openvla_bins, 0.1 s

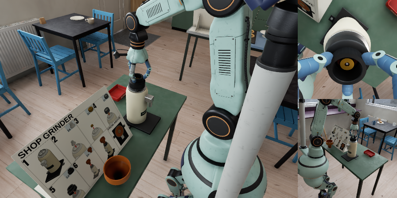R -56 -106 833, -5 76 64, 36 -59 72, 48, tips 0 -32 145, 27 16 146, -28 16 146. Base. Camera 742, 6 -76 -64

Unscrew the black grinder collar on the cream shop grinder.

128 128 128 131 96 101 59 128 128 128 128 128 128 128 128 128 128 128 128
